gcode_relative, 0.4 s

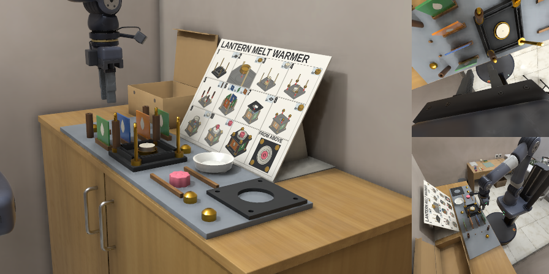R 432 65 153, 2 -1 -100, -9 -100 1, 35. Base. Camera -37 -1075 414, 53 80 -29, 84 -55 1

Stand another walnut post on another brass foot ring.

G91 G1 X1.8 Y99.6 Z-14.4 A0.2 B0.3 C0.0 S34.5
